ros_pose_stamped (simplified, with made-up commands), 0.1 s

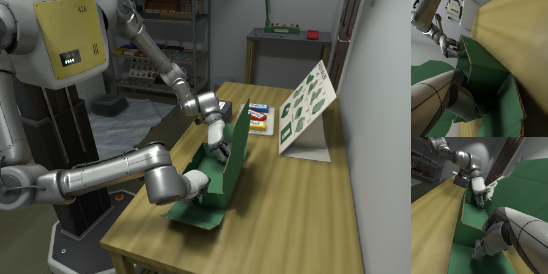R 572 -93 795, -9 24 -97, 25 95 21, 0, tips 18 42 122, 20 57 122, 7 48 68, -11 46 58. L 594 144 781, 61 10 -79, -17 99 0, 0, tips 17 -39 134, 23 -54 134, 7 -54 133, -12 -47 60. Base. Camera 875 -633 1403, -37 76 -54, 90 44 0
right_pose: {position: {x: 0.5718, y: -0.0925, z: 0.7951}, orientation: {x: -0.118, y: -0.985, z: -0.114, w: 0.059}}
right_gripper: {position: 0.0000}
right_thumb: {thumb_x: 0.0183, thumb_y: 0.0422, thumb_z: 0.1223}
right_index: {index_x: 0.0197, index_y: 0.0567, index_z: 0.1224}
right_middle: {middle_x: 0.0073, middle_y: 0.0483, middle_z: 0.0679}
right_ring: {ring_x: -0.0112, ring_y: 0.0459, ring_z: 0.0577}
left_pose: {position: {x: 0.5942, y: 0.1438, z: 0.7811}, orientation: {x: -0.080, y: 0.941, z: 0.027, w: 0.326}}
left_gripper: {position: 0.0000}
left_thumb: {thumb_x: 0.0166, thumb_y: -0.0389, thumb_z: 0.1344}
left_index: {index_x: 0.0227, index_y: -0.0536, index_z: 0.1342}
left_middle: {middle_x: 0.0070, middle_y: -0.0537, middle_z: 0.1329}
left_ring: {ring_x: -0.0116, ring_y: -0.0472, ring_z: 0.0600}
base: {forward: 0.0000, left: 0.0000, turn_left: 0.000}

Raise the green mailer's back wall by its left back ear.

right_pose: {position: {x: 0.5696, y: -0.0904, z: 0.7775}, orientation: {x: -0.120, y: -0.985, z: -0.100, w: 0.072}}
right_thumb: {thumb_x: 0.0212, thumb_y: 0.0689, thumb_z: 0.1078}
right_index: {index_x: 0.0248, index_y: 0.0343, index_z: 0.1074}
right_middle: {middle_x: 0.0072, middle_y: 0.0479, middle_z: 0.0685}
right_ring: {ring_x: -0.0107, ring_y: 0.0463, ring_z: 0.0606}
left_pose: {position: {x: 0.5947, y: 0.1445, z: 0.7744}, orientation: {x: -0.079, y: 0.944, z: 0.029, w: 0.318}}
left_thumb: {thumb_x: 0.0169, thumb_y: -0.0394, thumb_z: 0.1342}
left_index: {index_x: 0.0237, index_y: -0.0546, index_z: 0.1342}
left_middle: {middle_x: 0.0070, middle_y: -0.0547, middle_z: 0.1329}
left_ring: {ring_x: -0.0116, ring_y: -0.0471, ring_z: 0.0601}
base: {forward: -0.0001, left: 0.0000, turn_left: 0.000}
